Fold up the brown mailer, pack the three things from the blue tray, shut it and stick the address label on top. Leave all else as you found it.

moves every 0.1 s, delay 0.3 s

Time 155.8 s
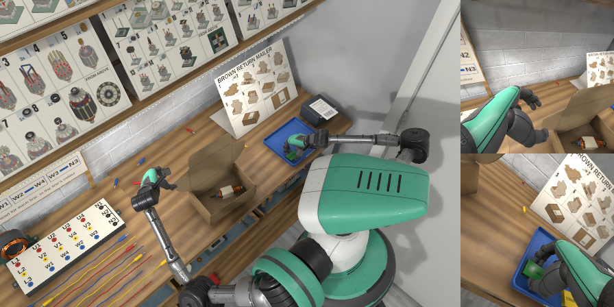C552 R574848519500600500433500574029t515524625i524568625m506568625r490540560l479540554e665770473 L452795448550577541563500422046t515484624i524423626m507423625r490460567l479460559e482805351

R473460477
R465472471499502500500r499501499l500501499
R461480467
R459482466500502500500
R458482465500502500500r500502499
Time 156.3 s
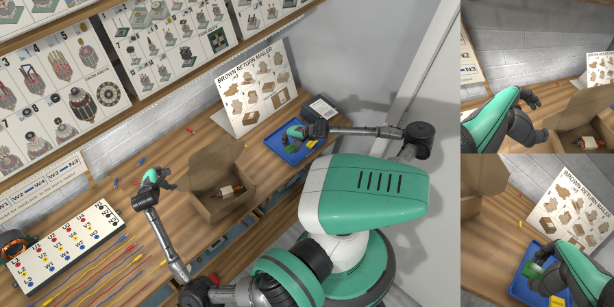C552 R568829515500600501434499575029t515524625i524568625m506568625r490540557l479540552e665765474 L452795448550577541563500422046t515484624i524423626m507423625r490460567l479460559e482805351

R457484465
R457488465500501500500
R456493466
R455496466e443521503
R454498467e443516501
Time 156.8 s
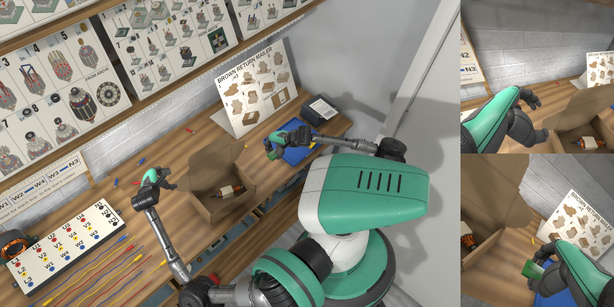C552 R548820497500600500436500577029t515524625i524568625m506568625r490542556l478541551e648791478 L452795448550577541563500422046t515484624i524423626m507423625r490460567l479460559e482805351

R454499467e443512497
R454500467e444510493
R454499467e446506490
R455499467e447503488
R455499467e449500485
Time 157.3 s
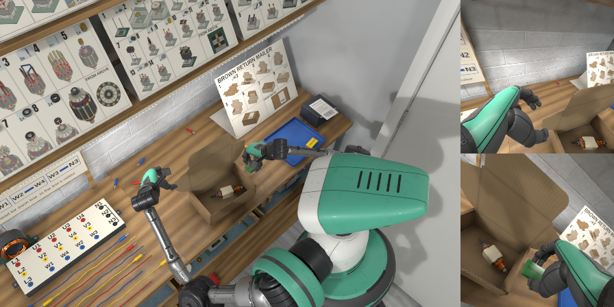C552 R526818481500600500436500577029t515524625i524568625m506568625r490543556l478541551e619801478 L452795448550577541563500422046t515484624i524423626m507423625r490460567l479460559e482805351

R454500467e451497482
R456504468e455496480
R458512469500501501500e462498478
R468526476e476505480
R481541486e494511486
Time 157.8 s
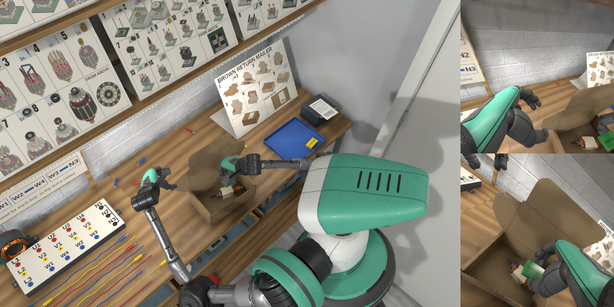C552 R502818464500600501436500577029t515524625i524568625m506568625r490543556l478541551e592802471 L452795448550577541563500422046t515484624i524423626m507423625r490460567l479460559e482805351

R494553495
R499556500
R501549501
R501533501t502513497
R501517500
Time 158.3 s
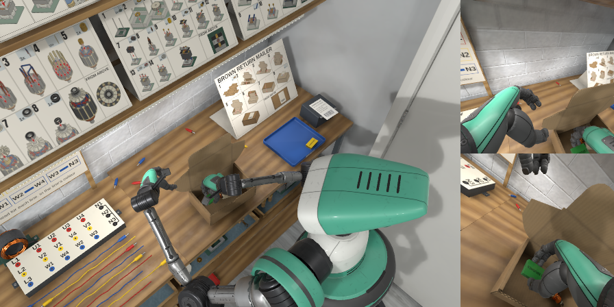C552 R489833454500600501437499578029t515524625i524568625m506568625r490543556l478541551e582805462 L452795448550577541563500422046t515484624i524423626m507423625r490460567l479460559e482805351

hold
R501502500
hold
hold
Rt500506499i499497499m500497499
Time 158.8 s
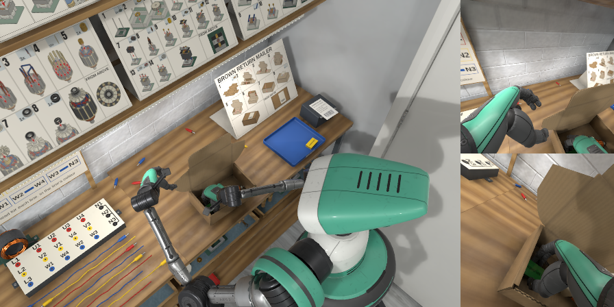C552 R489848454500600501437499578029t516524625i524568626m506568625r490543556l478541551e586810460 L452795448550577541563500422046t515484624i524423626m507423625r490460567l479460559e482805351

Rt499500500i500499500m500499500
Rt500499500i500501500m500501500
Rt500499500i500502500m500502500
Rt500499500i500503500m500503500
Rt500498500i500503500m500503500
Rt500493500i500507500m500507500r500499504l500500502
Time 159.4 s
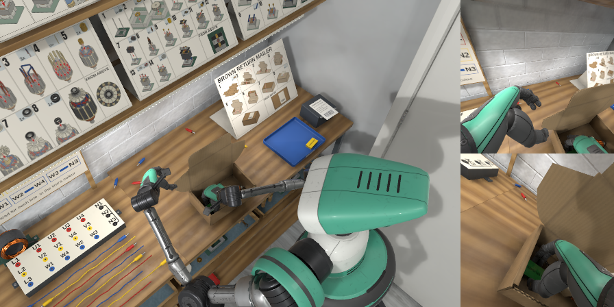C552 R489848454499600501437499578031t515522625i524569626m506569626r490543556l478541551e586810460 L452795448550577541563500422046t515484624i524423626m507423625r490460567l479460559e482805351

Rt500494500l500499503
Rt500496500r500498507l501498506
hold
Rr500500504l500500503
Rr500500502l500500502
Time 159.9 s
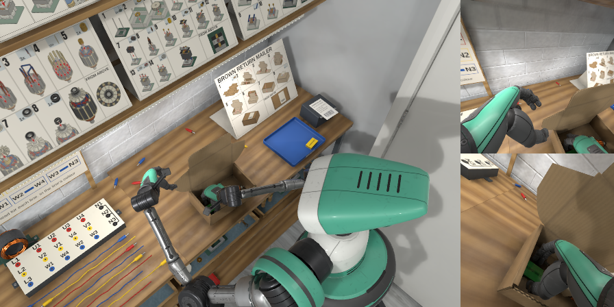C552 R489848454499600501437499578044t515517625i524576626m506576626r490542559l478541553e586810460 L452795448550577541563500422046t515484624i524423626m507423625r490460567l479460559e482805351

Rr500500502l500500502
hold
Rr500500502
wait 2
R500477500
R501454500e491486509
R501439501e488481511
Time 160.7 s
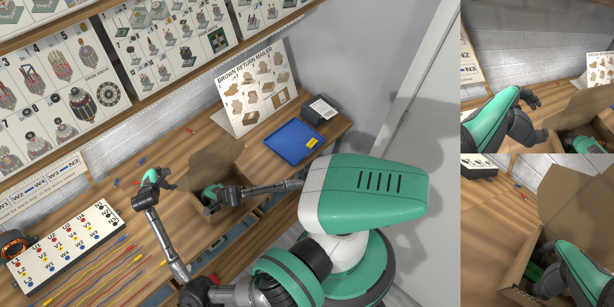C552 R489848454499600501437499578046t515516625i524578626m506577626r490541566l478540559e586810460 L452795448550577541563500422046t515484624i524423626m507423625r490460567l479460559e482805351

R505442503e490481511
R516452511499499499500
R530465521500498499500
R542481529500498500500
R547492532500498500500
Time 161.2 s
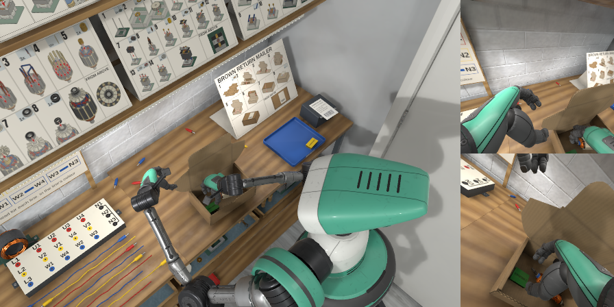C552 R490828454499600501437499578046t515516625i524578626m506577626r490541566l478540559e582804464 L452795448550577541563500422046t515484624i524423626m507423625r490460567l479460559e482805351

R549498534500498499500
R549499534500498499500e555497518
R549499534500498499500
R549499533500497500500
R549499533500497500500
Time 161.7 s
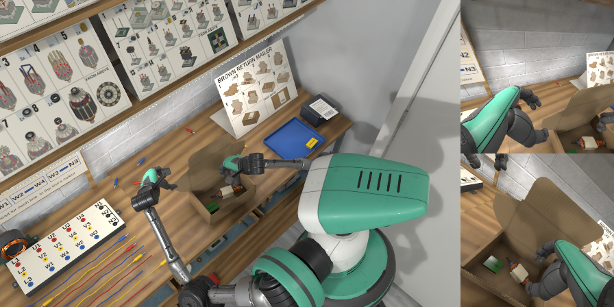C552 R509818468499600500435499576047t515516625i524578626m506577626r490541566l478540559e600804473 L452795448550577541563500422046t515484624i524423626m507423625r490460567l479460559e482805351

R549499533
R548500534500498499500
R548501535500498499500e561468499
R547504536500498500500
R546506537500498500500
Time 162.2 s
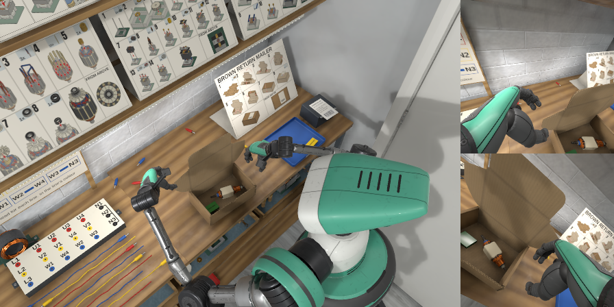C552 R536817486499600500431499573047t515516625i524578626m506577626r490541566l478540559e636796479 L452795448550577541563500422046t515484624i524423626m507423625r490460567l479460559e482805351

R545508538500497500500
R545508538
R544508537500498499500
R543507537500498499500e516426489
R543507538500497500500e508439488
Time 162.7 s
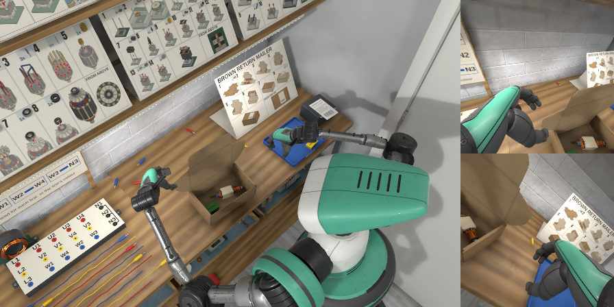C552 R556820503499600500428499570047t515516625i524578626m506577626r490541566l478540559e659778476 L452795448550577541563500422046t515484624i524423626m507423625r490460567l479460559e482805351

R544507539
R545508538501498500500
R545507539
R545508539500498500500
R542508535500498500500
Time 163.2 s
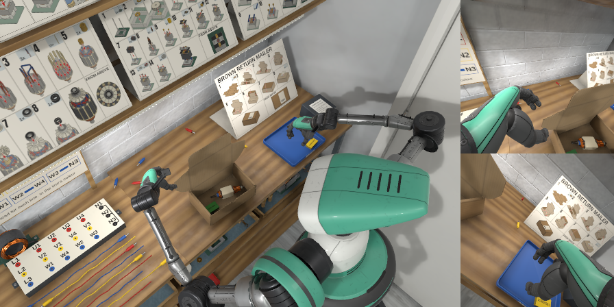C552 R578824522500600500426500567047t515516625i524578626m506577626r490541566l478540559e668746471 L452795448550577541563500422046t515484624i524423626m507423625r490460567l479460559e482805351

R527505522
R511502508
hold
R499500499
hold
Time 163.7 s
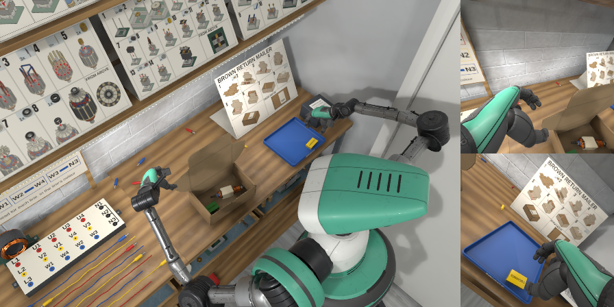C552 R598827540499600500424499565047t515516625i524578626m506577626r490541566l478540559e669745469 L452795448550577541563500422046t515484624i524423626m507423625r490460567l479460559e482805351

R500501500500504500500t500495500i500505500m500505500
R500502499500512500500t500490500i500511500m500511500
R500504498499518500500t500489500i500511500m500512500
R499504497499520500500
R499504497500520500500
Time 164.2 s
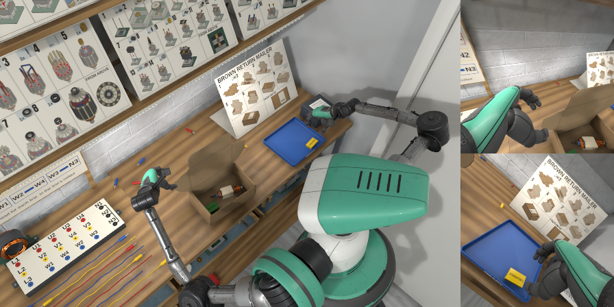C552 R598827540499600500425499566048t515515625i524578626m506578626r490541566l478540559e669745469 L452795448550577541563500422046t515484624i524423626m507423625r490460567l479460559e482805351

R500504498500520500500
R500504498500521501500
R500504499500521501500
R500504499500521500500
R500505499499521500500
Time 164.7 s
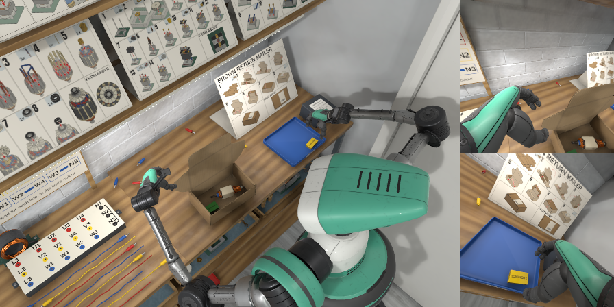C552 R599829539500600500450500587070t515504625i524589626m506590626r490541566l478540559e667740469 L452795448550577541563500422046t515484624i524423626m507423625r490460567l479460559e482805351

R500505498499521500500
R500505498500521500500
R500504498500520500500
R500505499500520500500
R500505499500521500500
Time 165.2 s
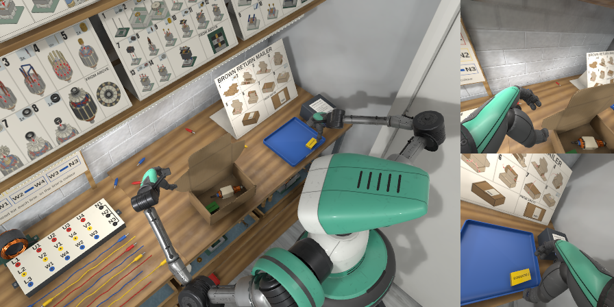C552 R599832538500600500485500599070t515504625i524589626m506590626r490541566l478540559e668748471 L452795448550577541563500422046t515484624i524423626m507423625r490460567l479460559e482805351

R500506498499521500500
R500506498499520500500
R500506498500520499500
R501507498500521499500
R500508498500521500500
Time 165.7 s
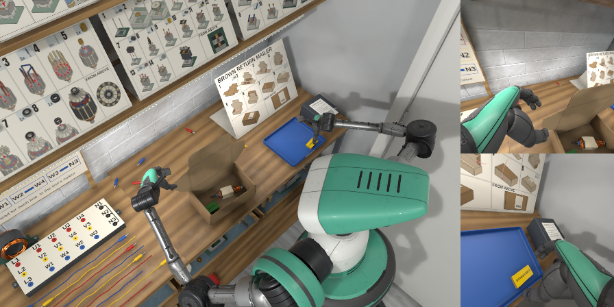C552 R599834538499600500521500598070t515504625i524589626m506590626r490541566l478540559e666762473 L452795448550577541563500422046t515484624i524423626m507423625r490460567l479460559e482805351

R500514499500519500500
R500524499499516500500
R500528499499511499500
R500524499
R500515500501502500500
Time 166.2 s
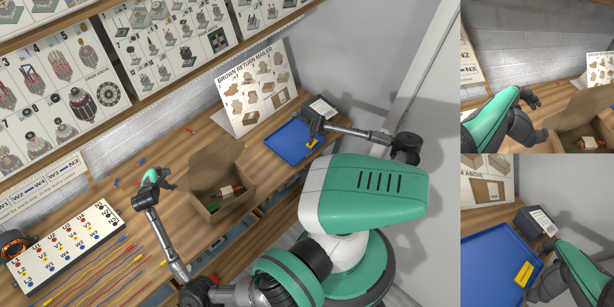C552 R599838537500600501554500584070t515504625i524589626m506590626r490541566l478540559e660779475 L452795448550577541563500422046t515484624i524423626m507423625r490460567l479460559e482805351

hold
hold
hold
Rt500501500i500498500m500497500
Rt500503500i500496500m500495500
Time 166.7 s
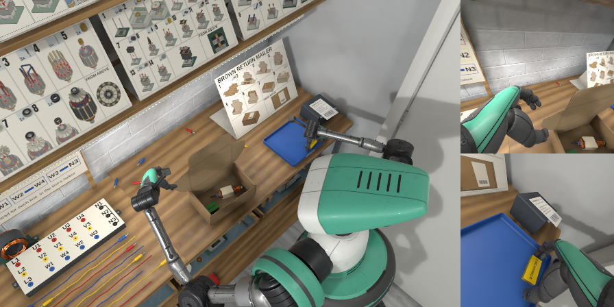C552 R599848537500600501562499578070t515504625i524589626m507590626r490541566l478540559e656787474 L452795448550577541563500422046t515484624i524423626m507423625r490460567l479460559e482805351

Ri500496500
R500500500t500503500i500496500m500495500
Rt500503500i500496500m500495500
Ri500496500m500495500
Rt500503500i500495500m500495500
Rt500503500i500495500m500495500
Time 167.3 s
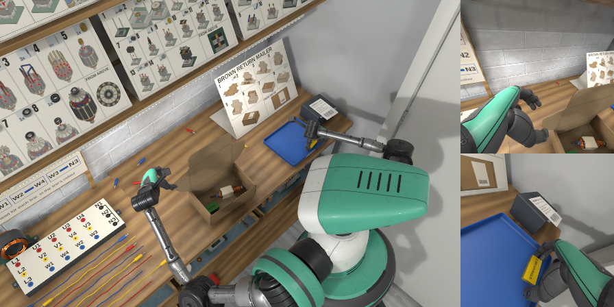C552 R599848537500600501562500578062t515507625i524585626m506584626r490541566l478540559e656787474 L452795448550577541563500422046t515484624i524423626m507423625r490460567l479460559e482805351

Rt500503500i500495500m500494500
Rt500499500i500495500m500494500
Rt500502500i500499500m500499500
Rt500508500i500498500m500498499r500500498l501500499
Rt500514499i500498499m500497498r500500497l501500497
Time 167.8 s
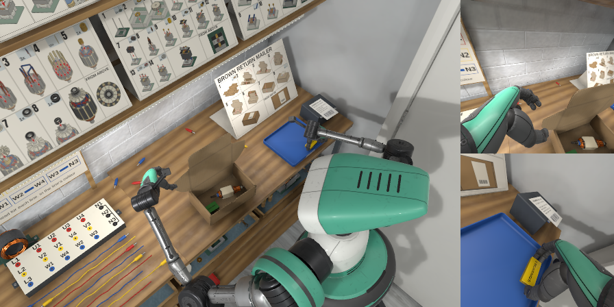C552 R599848537500600501562500578053t515509625i524578626m506577626r490541566l478540559e656787474 L452795448550577541563500422046t515484624i524423626m507423625r490460567l479460559e482805351

Ri499496499
Rt501513499i499493499m500493499r500500497
Rr500500497l500500498
Rl500500498
Rr500500497l500501498
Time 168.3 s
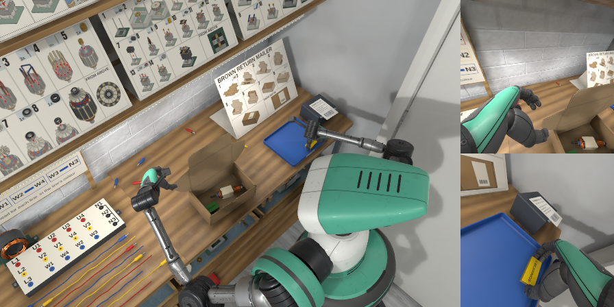C552 R599848537500600501562500578052t515511625i524578625m507578625r490541563l479540556e656787474 L452795448550577541563500422046t515484624i524423626m507423625r490460567l479460559e482805351

hold
Rm499493498r500501497l500501498
R500488500
R500467499500499500500
R494453495500496500500t500512499r500501498l500501498
R484454487500490500500
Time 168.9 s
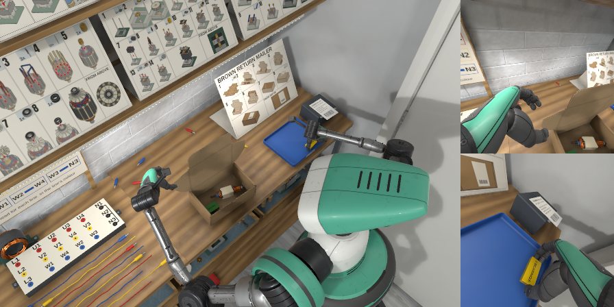C552 R599848537500600500562500578051t515511625i524578625m506577626r490541559l479541553e656787474 L452795448550577541563500422046t515484624i524423626m507423625r490460567l479460559e482805351

R475466480500485500500
R470479477500481500500r499501499
R467488476500480500500
R467492475500480500500
R467492474500480500500
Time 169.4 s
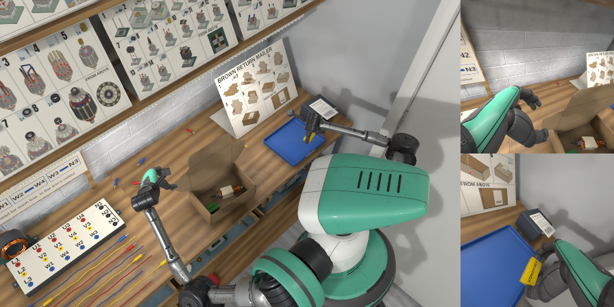C552 R592829531500600501550499587051t515510625i523577625m506577625r490542556l478542551e658781476 L452795448550577541563500422046t515484624i524423626m507423625r490460567l479460559e482805351

R467491474500480500500
R467491474500480500500e490506504
R467492475500480500500
R467492475500480500500
R467492474500480501500
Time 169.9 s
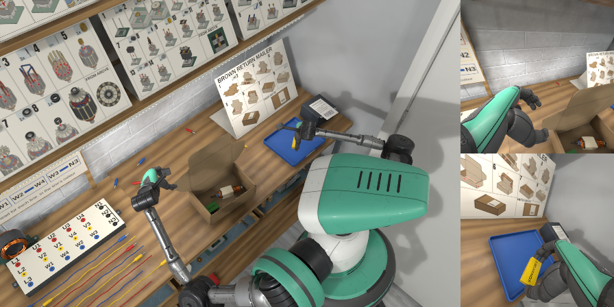C552 R575825518500600501517499599051t515510625i523577625m506577625r490543556l478542551e655783477 L452795448550577541563500422046t515484624i524423626m507423625r490460567l479460559e482805351

R468491475500480501500
R468491475500480500500
R466492474500480500500
R463492472500481500500
R460493470500483501500
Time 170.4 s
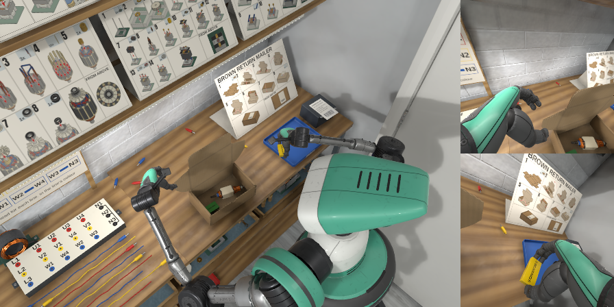C552 R559821505500600501481499598051t515510625i523577625m506577625r490543556l478542551e649788478 L452795448550577541563500422046t515484624i524423626m507423625r490460567l479460559e482805351

R457494468500486501500
R455496466500489501500e455514502
R455498466500492500500e451512500
R455499466500495500500e449510497
R454499466500495500500
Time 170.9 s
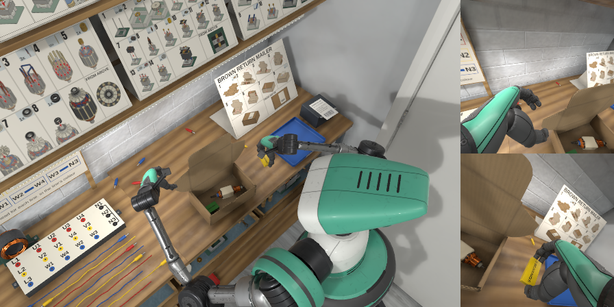C552 R539818490500600500454499589051t515510625i523577625m506577625r490543556l478542551e634796480 L452795448550577541563500422046t515484624i524423626m507423625r490460567l479460559e482805351

R454499466500495501500
R455499467500495500500
R455499467500496500500
R454499466500495501500
R455502466500495501500e457496484
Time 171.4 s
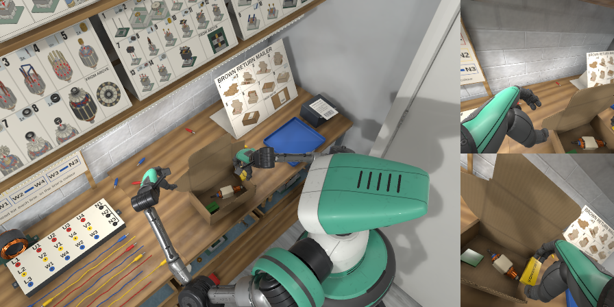C552 R516818473500600500445500584051t515510625i523577625m506576625r490543556l478542551e608801478 L452795448550577541563500422046t515484624i524423626m507423625r490460567l479460559e482805351

R456505467500495501500t499512499m500494499e461495482
R463517473500496501500e471500482
R475534481e487508484
R488549491
R496555497
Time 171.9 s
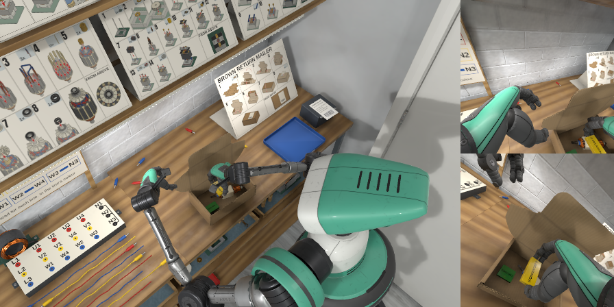C552 R494819457500600501438500579051t515510625i523577625m506577625r490543556l478542551e585800469 L452795448550577541563500422046t515484624i524423626m507423625r490460567l479460559e482805351

R500548500
R501533501
R501517501
R501507500500499500500
Rt501513499
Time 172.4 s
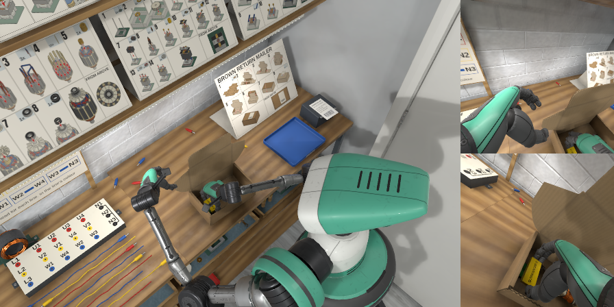C552 R489842453500600501437499578051t514510625i523577625m506577626r490543556l478542551e583806462 L452795448550577541563500422046t515484624i524423626m507423625r490460567l479460559e482805351

R500499501500500500500
hold
Rt501509500i500496500m500495499
R501500500t500503500i500499500m500498500
Rt500499500i500501500m500501500
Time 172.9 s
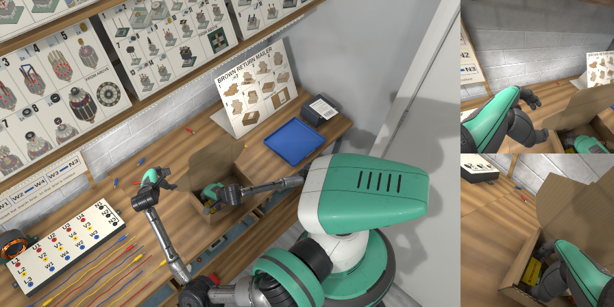C552 R489845453500600500437499578051t514510625i523577625m506577626r490543556l478542551e585807462 L452795448550577541563500422046t515484624i524423626m507423625r490460567l479460559e482805351

Rt500499500i500501500
Rt500498500i500502500m500502500
Rt500498500i500503500m500503500
Rt500495500i500507500m500507500r500499501l500499501
Rt500495500i500509500m500509500r500497503
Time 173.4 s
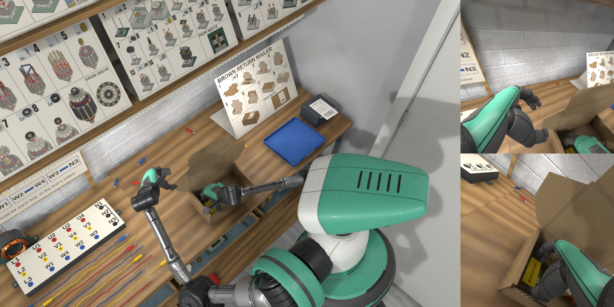C552 R489845453500600500437499578055t514508625i524579626m506578626r490543556l478542551e585807462 L452795448550577541563500422046t515484624i524423626m507423625r490460567l479460559e482805351

Rt501495500r500498506l501498505
Rr500499504l501499503
Rt501496500r500500503l501499506
Rt501497499r500500502
Rt501497499l500499504
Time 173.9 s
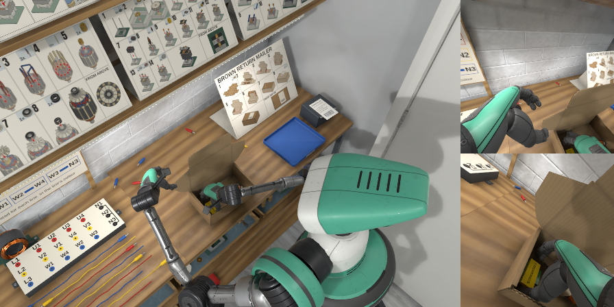C552 R489845453500600500437500578068t514505625i524588626m506587626r490540560l478540554e585807462 L452795448550577541563500422046t515484624i524423626m507423625r490460567l479460559e482805351

Rr500500502l500500502
Rr500500502
Rr500500502
R500489499t500505500i500496500m500495500r500500502 L501499501t500495500i500506500m500505500
R500469499t500511500i500490500m500489500e494489506 L503499504t500489500i500511500m500510500
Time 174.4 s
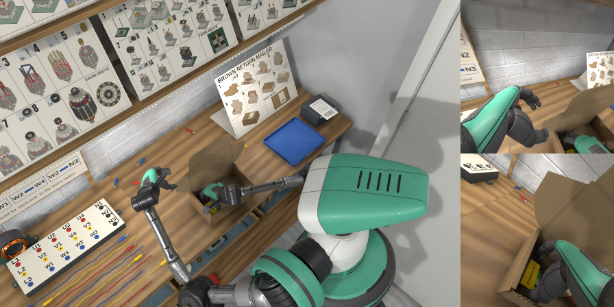C552 R489845453500600500437500578070t515503624i524588626m506588626r490540564l478539559e585807462 L452795448550577541563500422046t515484624i524423626m507423625r490460567l479460559e482805351

R501451500t500513500i500489500m500488500e491484509 L504499505t501495500i500503500m500502500r500500499
R502445502t500512500i500489500m500488500e490482509 Lt502481496i499509498m499508498r500500497l500500498
R508448507498500501500t500511500i500488499m500487499e497486511 Lt500498500i500503500m500503500r500500499l500501500
R519455516496500504500t500510500i500489500m500494500e513491517 Lt500498500
R531466526495500507500t500509500i500495500m500494500 Lt499500500i500501500m500501500l500500501
R538477533493500508500t500503500i500496500 Lt501482494i499510497m500509497r500500498l500499499
